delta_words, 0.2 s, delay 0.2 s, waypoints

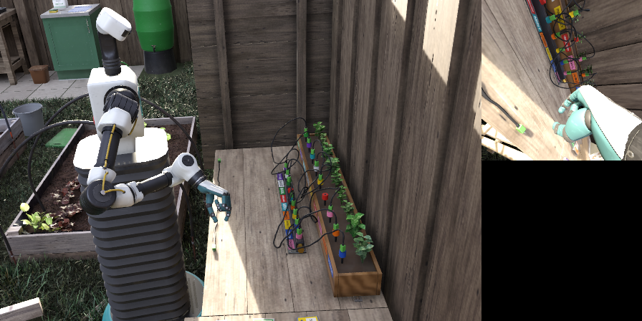R -124 949 1379, 7 83 -56, 99 -2 10, 10, tips 15 29 124, 15 65 125, 7 43 74, -10 41 66, -22 39 59. Base. Camera 1066, -3 47 88, 100 6 0

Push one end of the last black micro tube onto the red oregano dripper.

R left 29 down 57 near 16 tipaway 2 cw 4 tipleft 1 open 1t500500500i499500500m500500500r500500500l501500500 B500500500
